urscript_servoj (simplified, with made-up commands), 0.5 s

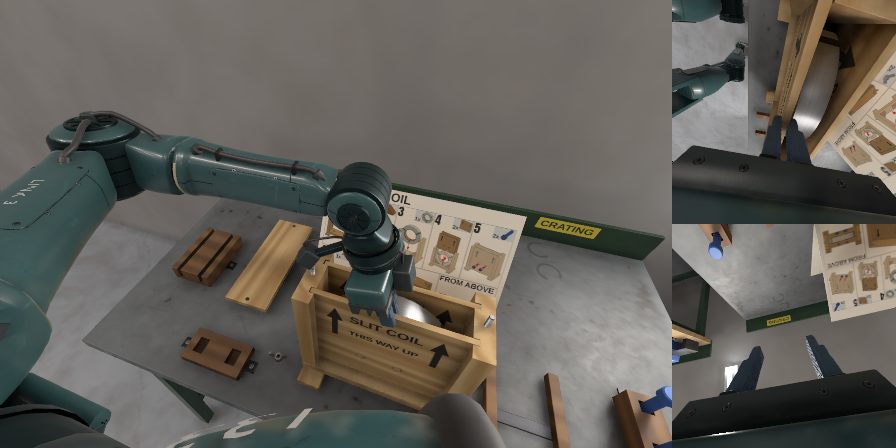R joints 61 86 -58 135 55 -65 56, 451 -327 386, 71 0 -70, 1 100 1, 60. L joints 83 34 -92 119 83 -73 -6, 359 32 272, 0 -27 -96, 100 -2 0, 9. Torso joints 486. Base. Head 19 43. Camera 107 27 679, 69 24 -69, 33 -94 0
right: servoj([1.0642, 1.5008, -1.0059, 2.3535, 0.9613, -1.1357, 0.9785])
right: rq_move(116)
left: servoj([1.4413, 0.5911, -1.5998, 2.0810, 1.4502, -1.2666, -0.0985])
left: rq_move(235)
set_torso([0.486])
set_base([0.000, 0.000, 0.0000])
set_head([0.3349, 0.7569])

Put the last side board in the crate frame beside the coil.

left: servoj([1.4397, 0.5913, -1.6007, 2.0821, 1.4488, -1.2664, -0.0975])
left: rq_move(203)
